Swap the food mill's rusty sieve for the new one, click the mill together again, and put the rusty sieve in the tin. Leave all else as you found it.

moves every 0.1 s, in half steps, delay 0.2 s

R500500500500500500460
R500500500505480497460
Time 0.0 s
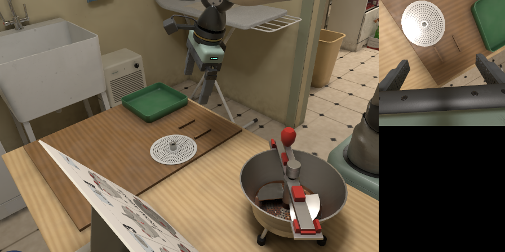C535 R497591416474596512471480594110e600531388

R500500500514446493460
R500500502520426492478
R500500500521422490500
R512490484510436492500
R529476461493460496500
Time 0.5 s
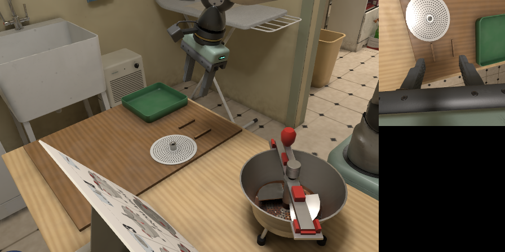C535 R497591416474596512435473571055e601529393

R547470441480472498500
R557474426476474497500
R564476422475474495500
R566478422473474494500
R564480420473472494500
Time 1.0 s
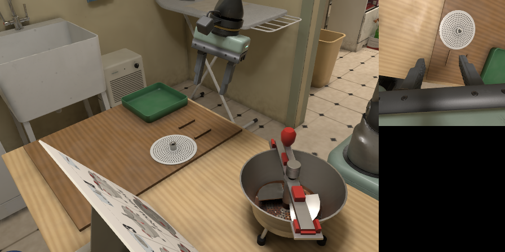C535 R507585402476597492413482545055e611524408

R565480418473472494500
R563482417475472495500
R562484419474472497500e507506555
R561488415472472496500e500506547
R561490415473474494500e497506534
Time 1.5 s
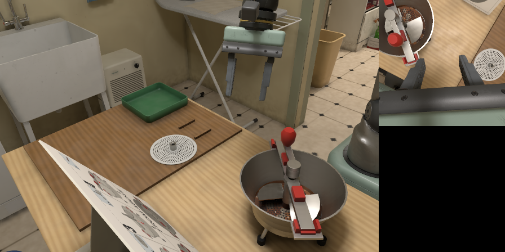C535 R524580379485592464403494523055e618523429

R553498425477476495500
R543508442480480496500
R526512463488488497500
R511506486
hold
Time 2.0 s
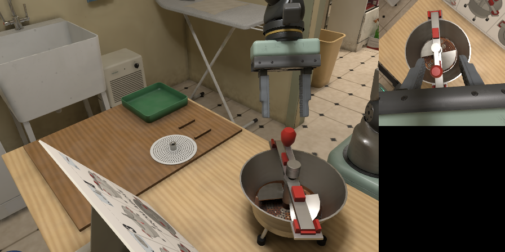C535 R538579360499583444400500502055e618525437

R500500500
hold
R502518492
R505546478500502500500
R507566467
R508576463500502500484e490496469
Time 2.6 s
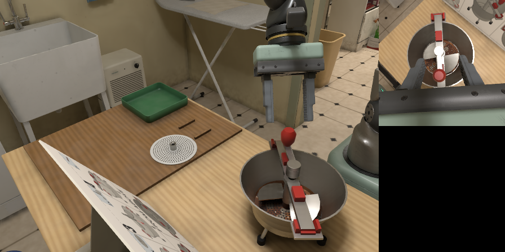C535 R539581358499582443400500501055e617525437

R507570467498504500500e491496467
R503552474e495496464
R501530486
hold
hold
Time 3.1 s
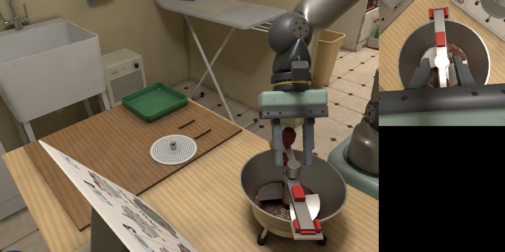C535 R541599349498582442400500504039e615524428

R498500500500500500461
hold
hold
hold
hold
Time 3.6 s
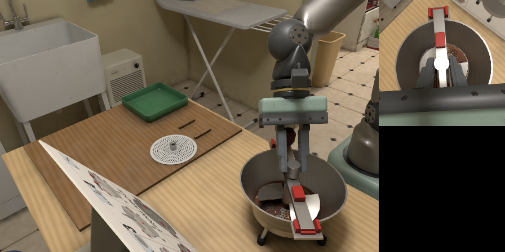C535 R541600348498582442400500504023e615523426

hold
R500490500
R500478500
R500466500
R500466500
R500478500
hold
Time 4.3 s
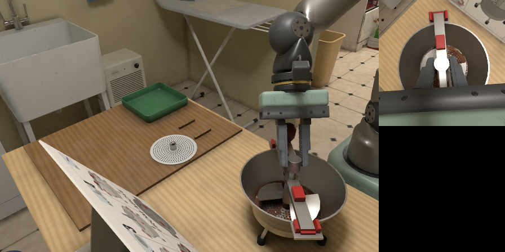C535 R541596348498582442400500504024e616524428

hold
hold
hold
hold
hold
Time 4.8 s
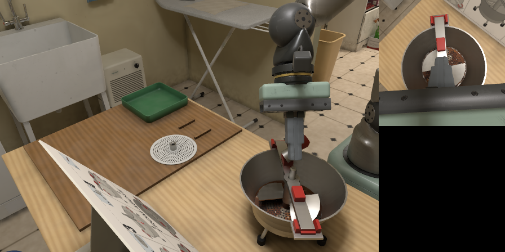C535 R541593349498582442400500504000e616524430

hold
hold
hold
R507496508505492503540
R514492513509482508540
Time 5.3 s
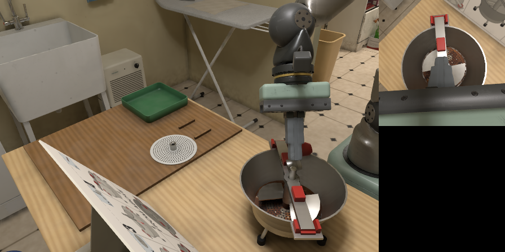C535 R541593348498582442400500504000e616524429

R514494513512476511537
R512498511516472514500
R512502511516470514500
R512502513516470514500
R510502512516470514500
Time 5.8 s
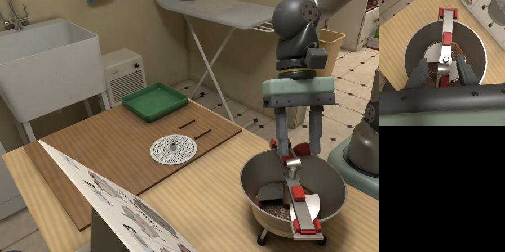C535 R543592351501587450401493486046e616524431

R510502512516472514500
R510504512516472514500
R510502512516470514500
R508502512516470514500
R508502512516470514500
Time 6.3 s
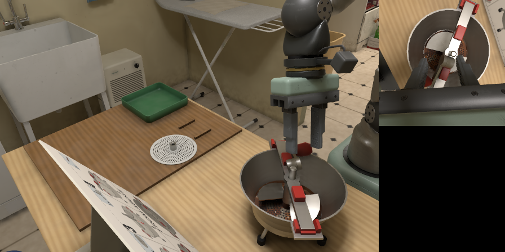C535 R546593355501593464411485458046e616524431

R508504512516470512500e495502505
R508504512516472514500
R508502512516472514500
R508502512516470514500
R508504512516470514500
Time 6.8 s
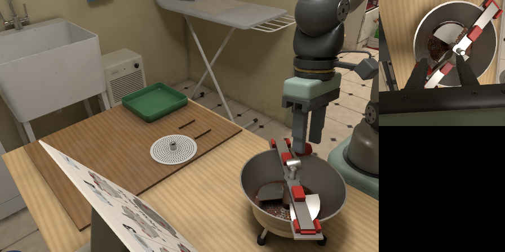C535 R549594358498597478429483432046e616524432

R508504512516472514500
R508504512516472514500
R506504509517470514500
R506502511517470514500
R506502509516470514500
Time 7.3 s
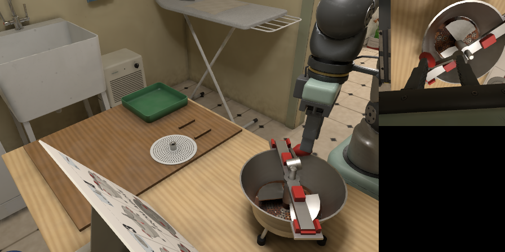C535 R551595361489599491452487413046e616524434

R506502511516470514500
R506504509516472514500
R506504509516472514500e494502517
R504504511516470514500
R504504511516470512500
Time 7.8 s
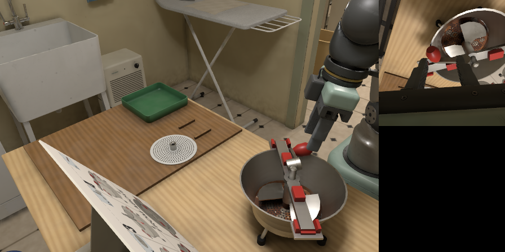C535 R552596364477597501480497402046e616525437

R506504509516472512500
R506508509512478511500
R504510509507486508500
R503506507503494503500
hold
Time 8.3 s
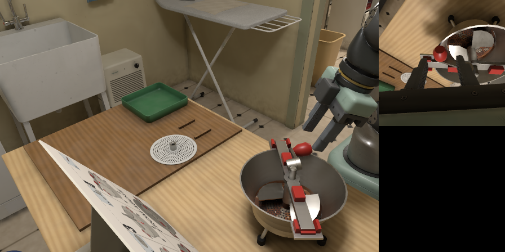C535 R554597367465593507506510401046e616526441

hold
hold
R490526500502502500500
R483548503504504501500
R483544503
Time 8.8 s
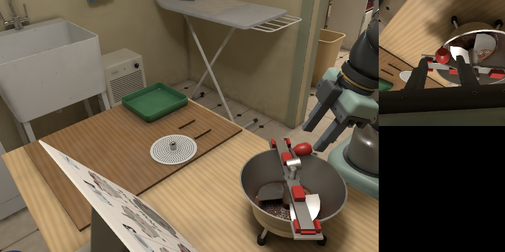C535 R554598368464593508509512401046e616526442

R489528504
R494514501
hold
hold
R500500502500500500460
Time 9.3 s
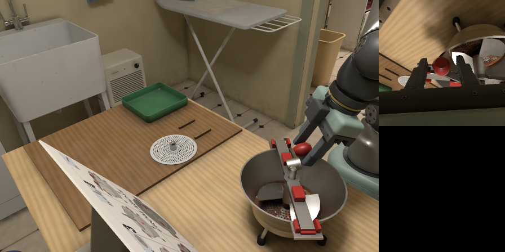C535 R551607368464593510507514401046e616525436

R500500502500500500460
R500500500500500500460
R500500500500500500490
R500500500500500500490
R500500500500500500490
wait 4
R500486500e494502509
R500472500e493504515
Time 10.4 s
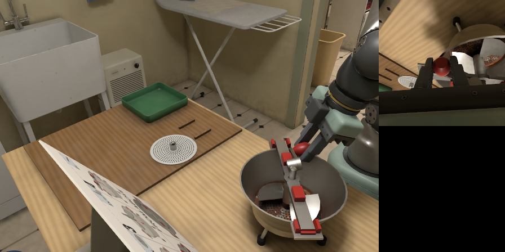C535 R551607368464593510507513401026e616525436

R500460500
R502458498
R500472500
hold
hold
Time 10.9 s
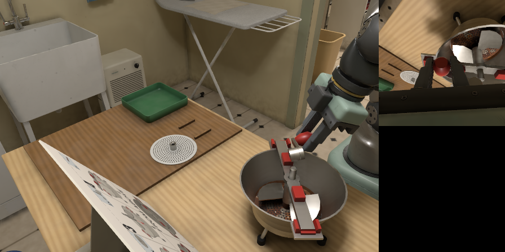C535 R551599368464593510507513401026e616525439

hold
R490492508494504491500
R479484520488508479500
R471486531485510472500
R468492534486510470500e485502503
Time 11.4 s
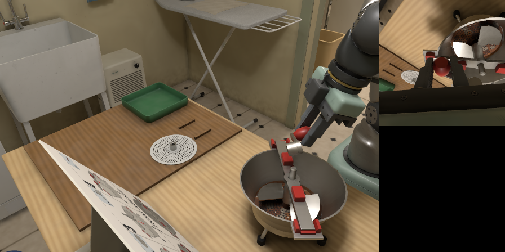C535 R549597369469595508506510401026e615525440

R464498535484510468500e483500494
R462504535484512468500e483498482
R464508533484512468500e482498472
R464512533484510470500e474498468
R464514533484510470500e458506487
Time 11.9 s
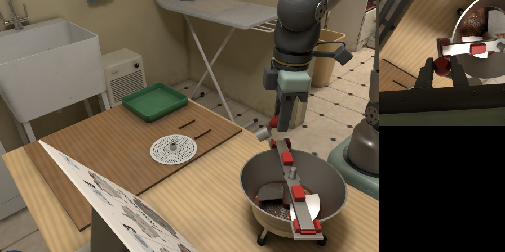C535 R540596379498600495496495400026e612526439

R467516532484512470500e431520526
R467524532484512470500e415534555
R469530532484512468500e413544561
R472536527484512468500
R475540521484512470500
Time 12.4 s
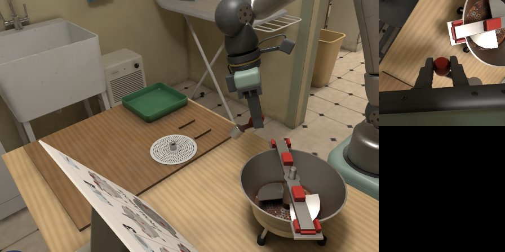C535 R531601388525594478482482403026e597530442

R480544518484512470500
R484546515484510468500
R487548512484510468500
R492550507486510470500
R495552503490508479500
